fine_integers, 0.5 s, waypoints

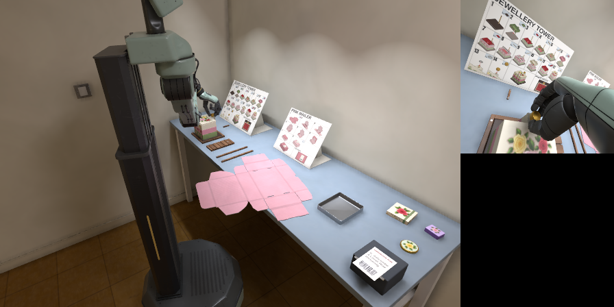R 236 663 149, 0 1 -100, 100 1 0, 18, tips 19 37 148, 30 75 149, 8 74 150, -13 51 68. Base. Camera 138 -1033 824, 10 86 -50, 99 -15 -5
23591,66287,14869,-22028,-22327,-90,1787,1949,3730,14830,3020,7476,14937,824,7378,14987,-1341,5117,6751,0,0,0

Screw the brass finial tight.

23592,66322,14908,-20297,-23956,-57,2235,2003,3513,14860,3037,7708,14957,828,7637,15027,-1337,5036,6818,9,-2,2
